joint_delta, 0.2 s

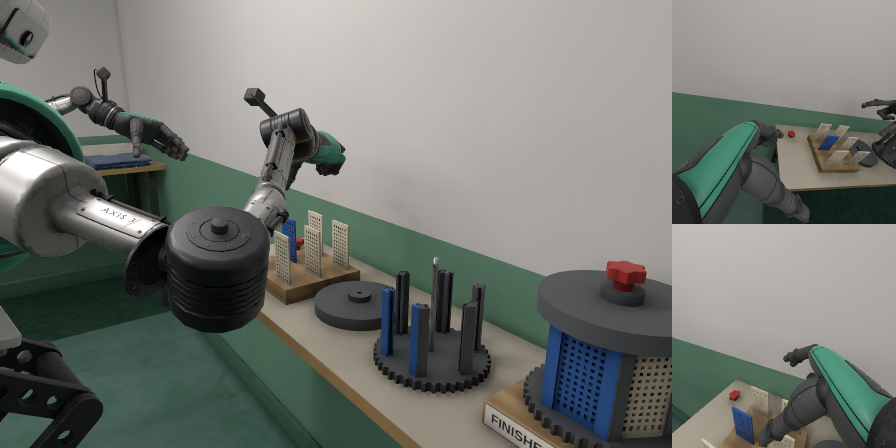R joints 59 63 -38 117 61 -44 61, 588 -154 247, 30 62 -73, 94 -7 33, 96, tips 15 -12 123, 23 106 124, 6 106 125, -10 40 66, -22 39 59. L joints -14 81 39 121 112 -51 39, 473 242 262, -1 -76 -64, -100 0 2, 96, tips 15 12 123, 21 -106 124, 4 -106 125, -13 -107 122, -28 -104 102. Torso joints 191. Base. Camera -35 -868 413, 67 69 -28, 71 -70 -1

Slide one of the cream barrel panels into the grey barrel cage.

R501503494493566452562500t500500500i500500500m500500500r500500500l500500500 L500500500500500501500500t500500500i500500500m500500500r500500500l500500500 B500500500
